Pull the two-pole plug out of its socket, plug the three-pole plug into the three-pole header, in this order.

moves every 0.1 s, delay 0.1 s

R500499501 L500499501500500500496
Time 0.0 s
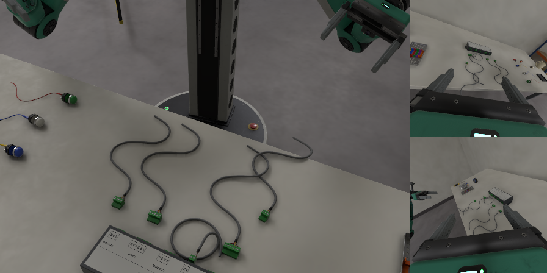C547 R428595429567530432427515434110e375654518 L571617416435536433424478561110e616665516

L495501496501500499500
L487504489503499497491
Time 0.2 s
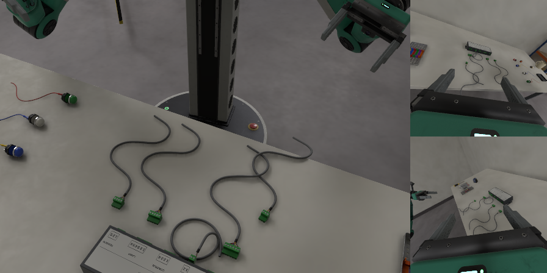C547 R428595429567530432427515434110e375654518 L571617416435537433424478561106e616664515

L478508479505499495500
R499499502 L471510471506499493491
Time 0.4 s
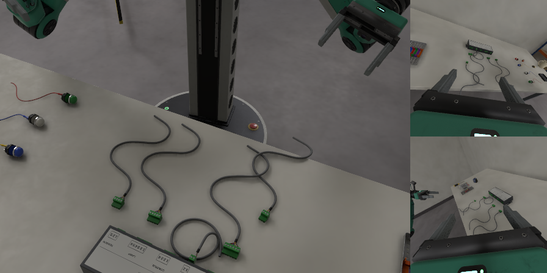C547 R428595429567530432427515434110e375654518 L567618413437541434423478560098e617663513

L467512467507498492500e508478458
L465513465508498491492e503478452
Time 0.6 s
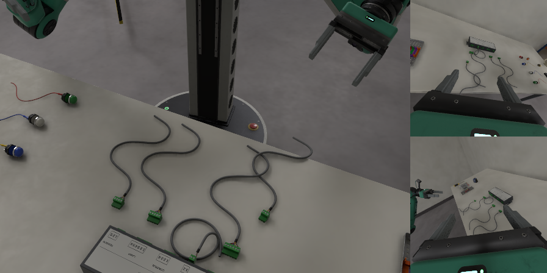C547 R428595429567530432427515434110e375654518 L561621405440548436421480559089e620659506

R499500501 L464513464508498491500e496478449
L465513464508498491491e487481447
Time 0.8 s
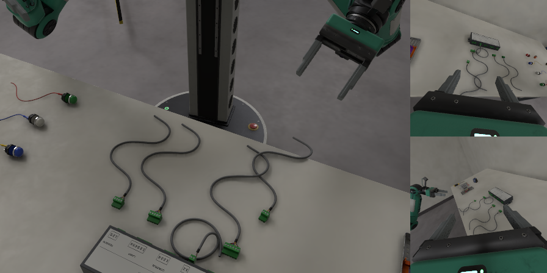C547 R428595429567530432427515434110e375654518 L553624397444555438419482556081e621654495

L465513464508498491500e477485447
L464513464508498492492e468489448
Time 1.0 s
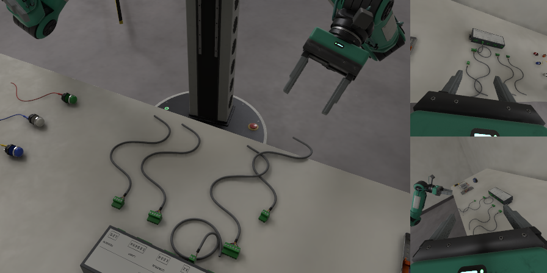C547 R428595429567530432427515434110e375654518 L543628386450565442417484553072e615648478

L464512464508498492500e461491451
L464512464508498491491
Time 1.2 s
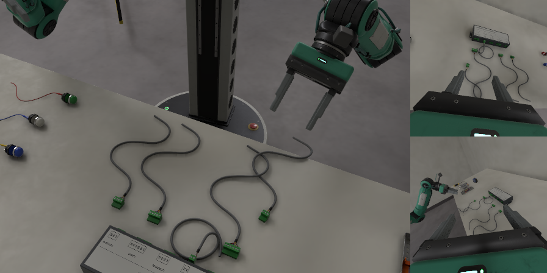C547 R428595429567530432427515434110e375654518 L535631378455571446415486551064e607646468

L463512463507499491500
R500499502 L463512463507499491491
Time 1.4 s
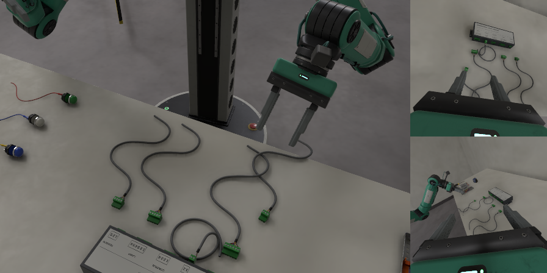C547 R428595429567530432427515434110e375654518 L529633372460576449414488550055e603644463

L464512464508498491500
L463512464508498492492
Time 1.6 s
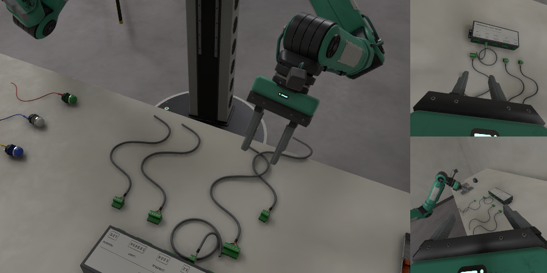C547 R428595429567530432427515434110e375654519 L521636363466581453413491549046e593641454

L463512464508498492500e443479468
L463511464508498491493
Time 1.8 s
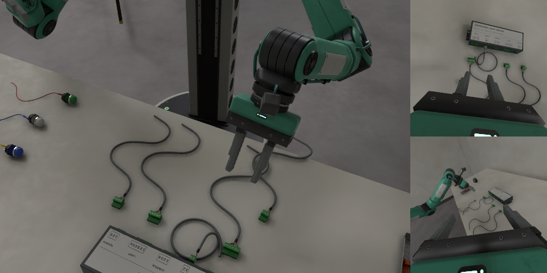C547 R428595429567530432427515434110e374654518 L511640353473587460412494547038e576634443

L465515466507498492500
L469520468506499493500
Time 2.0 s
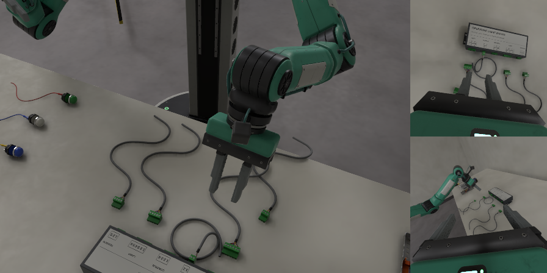C547 R427595429567530432427515434110e374654518 L503644345479591465411497545031e564628437

L477526475504499495500
L485528485
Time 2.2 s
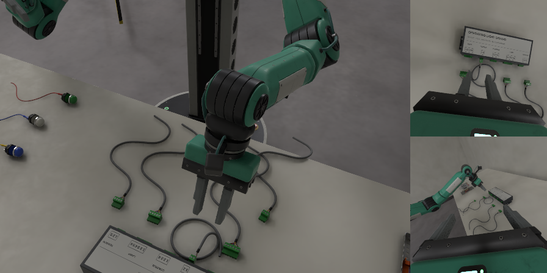C547 R427595429567530432427515434110e374654518 L498649339484594469410499544031e554622435

L493526492500500499500
L497519496
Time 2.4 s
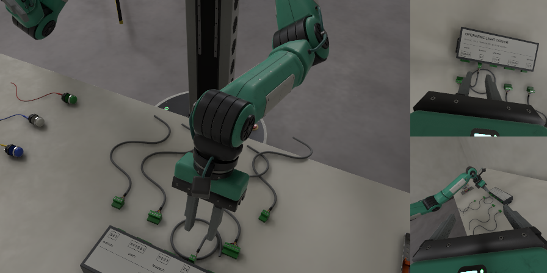C547 R427595429567530432427515434110e374654518 L496656337485594469410500544031e550622434

L498510499
hold
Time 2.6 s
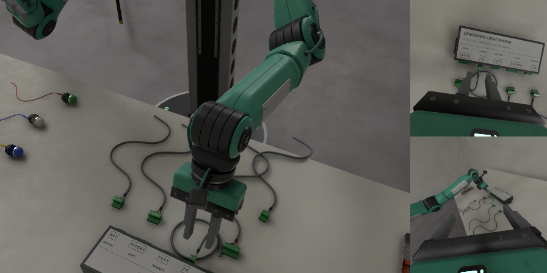C547 R428595429567530432427515434110e374654518 L496658336485594469410500545031e549622435

hold
L501499501
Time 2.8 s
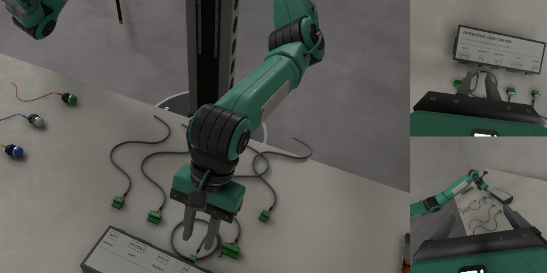C547 R427595429567530432427515434110e374654518 L496658336485594469411500545031e549623435

L501499501500500500497
L499504500
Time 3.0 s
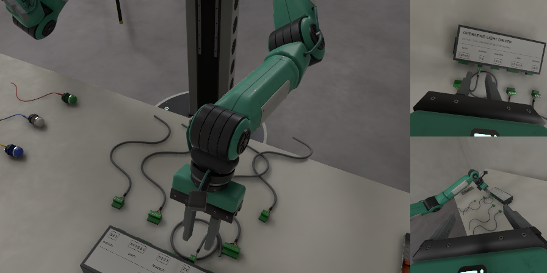C547 R427595429567530432427515434110e374654518 L496659336485594469410500545031e549623435

L497511498499500500497
R500499501 L497516496
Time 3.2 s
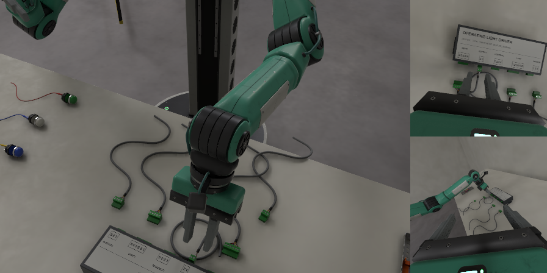C547 R428595429567530432427515434110e374654518 L495661336485594468410500545026e548623435

L498517496
L498514498
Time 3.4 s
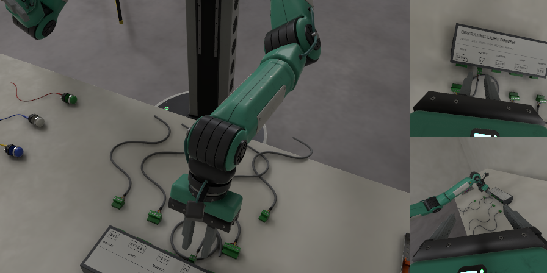C547 R427595429567530432427515434110e374654518 L494665334485594468411501545026e546623435

L499510500
L500505501
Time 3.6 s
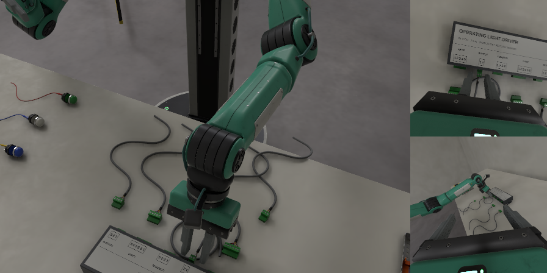C547 R427595429567530432427515434110e374654518 L494667334485594468411501545026e545623435

hold
hold
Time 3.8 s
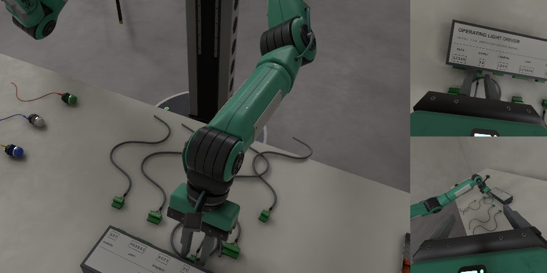C547 R427595429567530432427515434110e374654518 L494668334485594468411501545026e545623435

L501499501499500500474
hold
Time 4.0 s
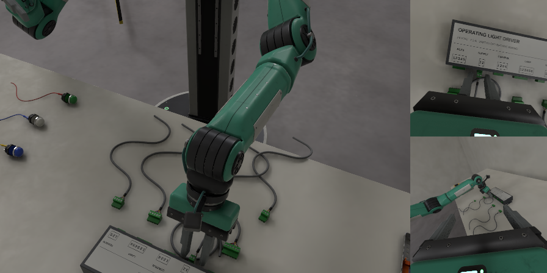C547 R427595429567530432427515434110e374654518 L494668334485594468411501545026e545623435

L501499502
hold
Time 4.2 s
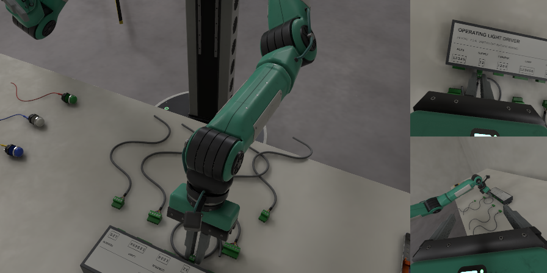C547 R427595429567530432427515434110e374654518 L494669334485593467411501545009e545624435

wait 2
L502498505501500500500
L504498507502500500500
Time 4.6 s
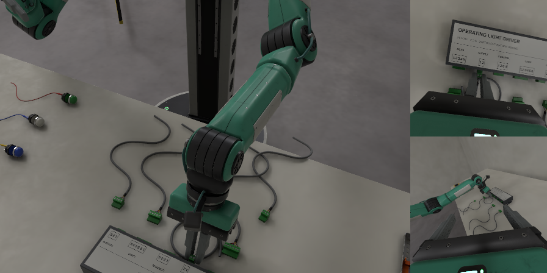C547 R427595429567530432427515434110e374654518 L494669334485593467411501545009e546624435

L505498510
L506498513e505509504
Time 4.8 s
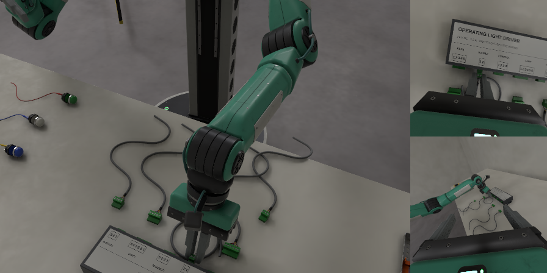C547 R427595429567530433427516434110e374654518 L494669334485593468411500545009e546624435

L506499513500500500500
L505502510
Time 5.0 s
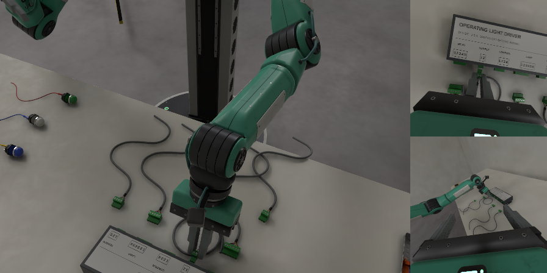C547 R428595430567530433427515434110e374654519 L496668338485594469410500545009e550628437

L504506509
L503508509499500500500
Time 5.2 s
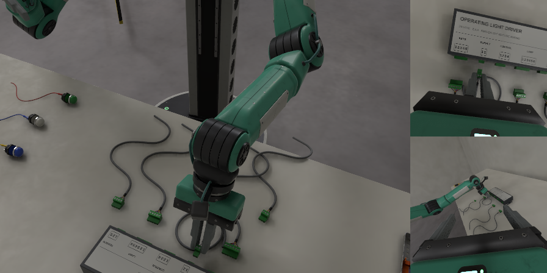C547 R428595429567530432427515434110e374654519 L497669339485594468410500545010e552630438

L503508506
L502506503
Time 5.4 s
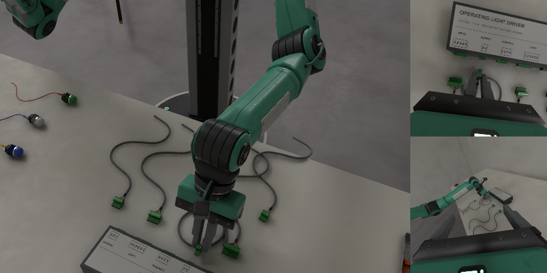C547 R427595429567530433427515434110e374654519 L497671341485594468410501545010e553632439

L501503502
hold
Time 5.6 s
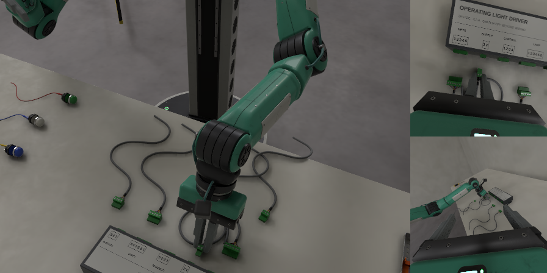C547 R427595429567530432427515434110e374654519 L498672341485593468410501545009e554633439

hold
L500500501500500500513
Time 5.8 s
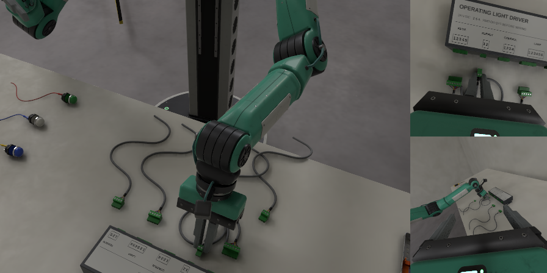C547 R427595429567530432427515434110e374654519 L498672341485593467410501545009e554633439

hold
hold
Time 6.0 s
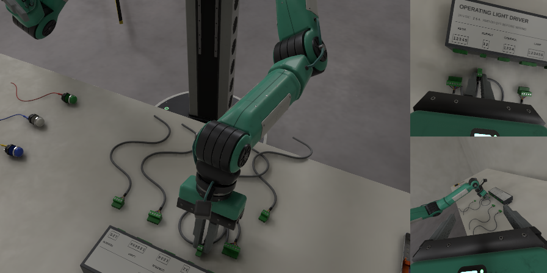C547 R427595429567530432427515434110e374654519 L498672341485593467410501544022e554633439

hold
L500498502
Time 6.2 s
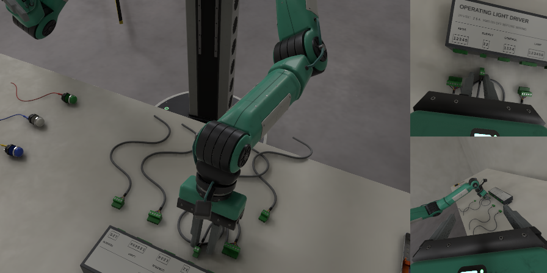C547 R427595429567530432427515434110e374654519 L498672341485593467410501544022e554633439

L501490504
L504480506500500500503
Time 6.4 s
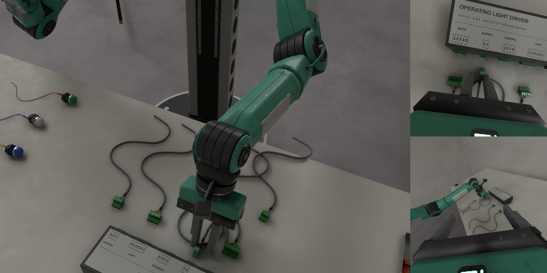C547 R427595429567530432427515434110e374654519 L497672341485593468410501545022e555633439

L514473512500502500500
L525474518501504500500
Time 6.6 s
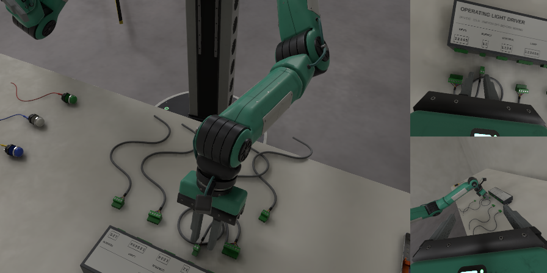C547 R427595429567530433427515434110e374654519 L499667343485593468411501545025e559633439

L537485523501506500500
L544494526501507500506e541513514
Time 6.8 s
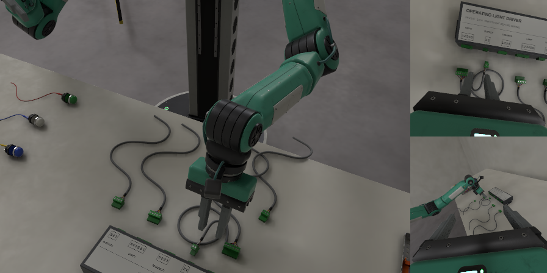C547 R427595429567530433427515434110e374654519 L505662347484593468412501548025e568635441

L546499527502507499500e541513517
L544500527502507499500e540509517
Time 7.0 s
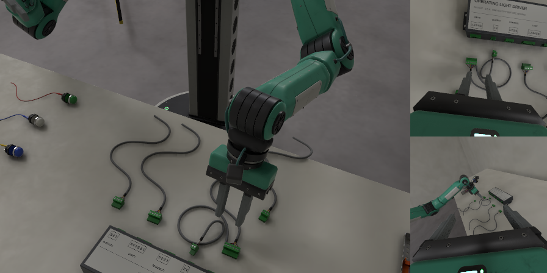C547 R427595429567530433427515434110e374654519 L513662351483594469414501551031e572636443

L538500523501507500500
L530501518501506500500
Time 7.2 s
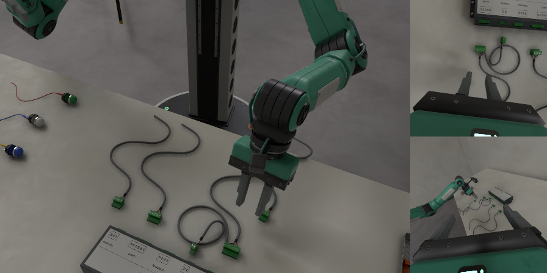C547 R428595429567530433427515434110e374654518 L524662358482594472418501557031e586639449

L518505512
L508509506501501500503
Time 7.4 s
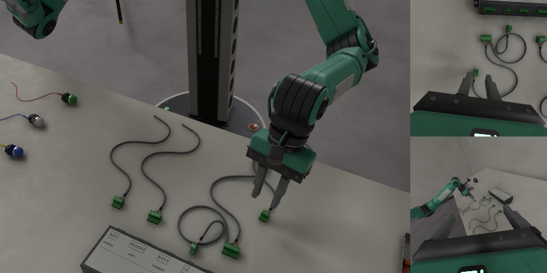C547 R428595429567530432427515434110e374654518 L530663361480594473420501560031e590640452

L502506502
hold
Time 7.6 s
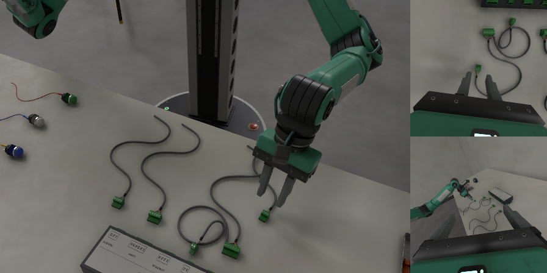C547 R428595429567530433427515434110e374654518 L531665362480594474420500560034e591640452

hold
hold
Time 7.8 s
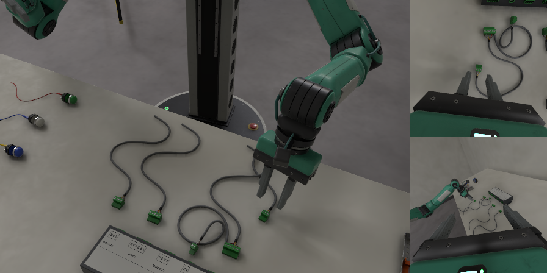C547 R428595429567530433427515434110e374654518 L531665362480594474420500560034e591640452

L500499501
hold
L500499501
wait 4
L500498502
hold
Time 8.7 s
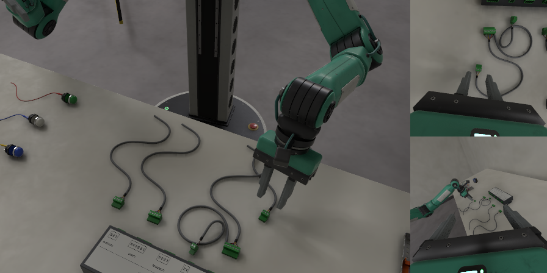C547 R428595429567530432427515434110e374654518 L531665362480594474420500560034e591640452

hold
hold
L499506499499500499497
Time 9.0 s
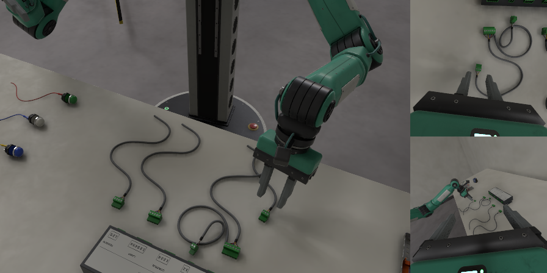C547 R428595429567530432427515434110e374654518 L531665362480594474420500560034e591640452

L497513497
L497515497
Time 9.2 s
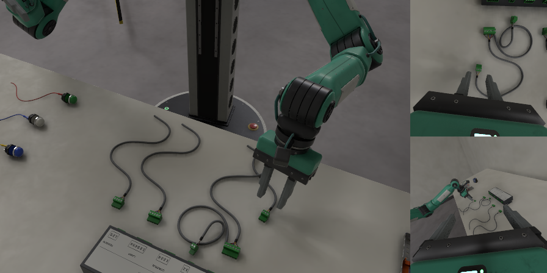C547 R428595429567530432427515434110e374654518 L531667362481594473420501560031e590641452

L498514497
L499512499
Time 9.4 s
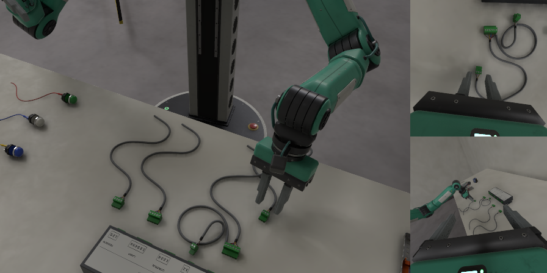C547 R428595429567530432427515434110e374654518 L530670360481594473420501560031e589642452

L499508500
L499503501
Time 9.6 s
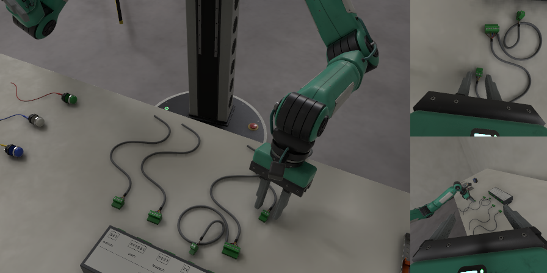C547 R428595429567530432427515434110e374654518 L530673360481594473420501560031e589642453

hold
L500499501500500500469
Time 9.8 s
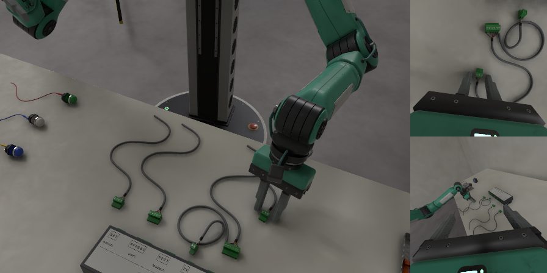C547 R428595429567530432427515434110e374654518 L530674360481594473420501560031e589643453

hold
hold
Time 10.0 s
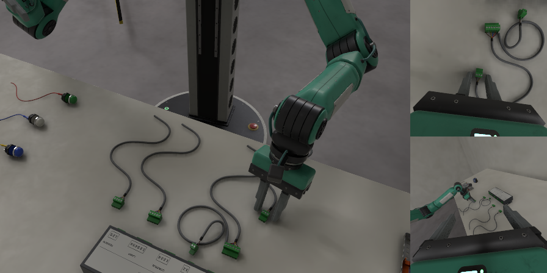C547 R428595429567530432427515434110e374654518 L530674360481594473420501560021e589643453

hold
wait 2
L494492503496499500500
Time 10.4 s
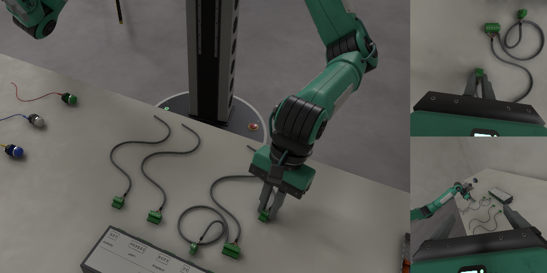C547 R428595429567530432427515434110e374654518 L530674360481594473420501560014e589643453

L487484504492498500500
L480476506488498500500e498506504
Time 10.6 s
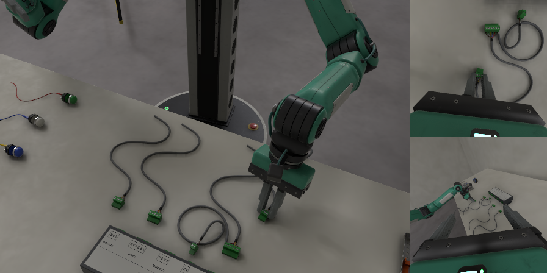C547 R428595429567530433427515434110e374654518 L529673360481594471420502560014e589643453

L475469507484497501500e496508504
L472466508483496501500
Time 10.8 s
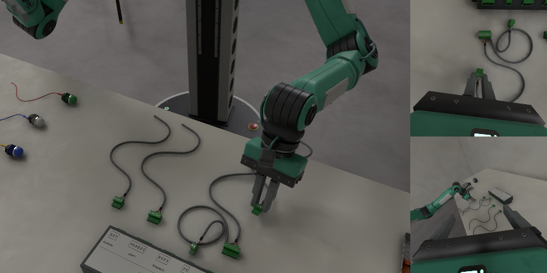C547 R428595429567530433427515434110e374654519 L524666362482590459418509557014e589645455

L472466509483495500500
L473465508482495500500
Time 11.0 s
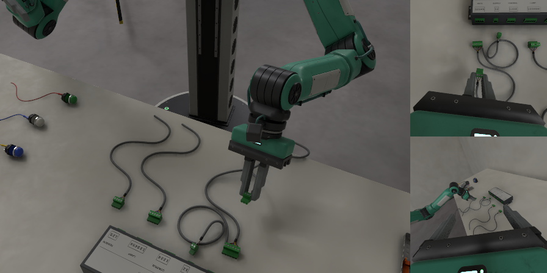C547 R428595429567530433427515434110e374654519 L519660363482585450417514554014e589646455

L476465507482494500500
L487467505485491499500e492497494
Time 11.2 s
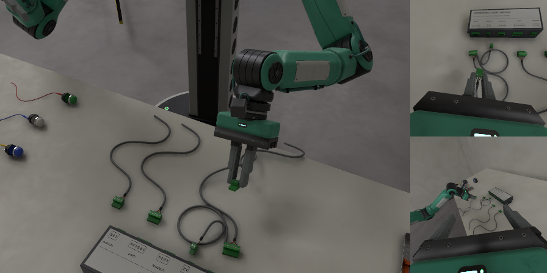C547 R428595429567530433427515434110e374654518 L512651365486575436414523546014e586647454

L499471502488488499500e496491491
L512475498491485499500e508477487
